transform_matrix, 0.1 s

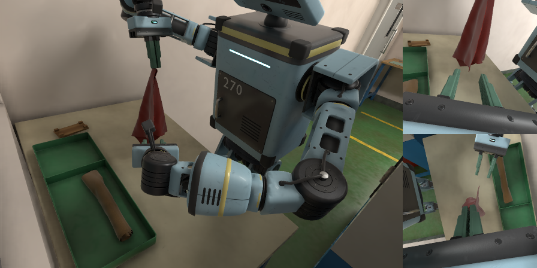R 369 -119 1241, -1 34 -94, 100 1 0, 3. L 432 -7 1050, -42 -84 -35, -89 45 0, 38. Base. Camera 711 464 1465, -58 -59 -55, -77 62 15
right matrix: -0.008 1.000 -0.007 0.369 0.939 0.010 0.345 -0.119 0.345 -0.004 -0.939 1.241; gripper: 0.003
left matrix: -0.151 -0.894 -0.422 0.432 -0.311 0.448 -0.838 -0.007 0.938 0.005 -0.345 1.050; gripper: 0.038
base: 0.000 0.000 0.000

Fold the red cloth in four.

right matrix: -0.008 1.000 -0.007 0.369 0.938 0.010 0.346 -0.119 0.346 -0.003 -0.938 1.242
left matrix: -0.180 -0.854 -0.488 0.416 -0.296 0.520 -0.801 -0.036 0.938 0.000 -0.347 1.038; gripper: 0.037
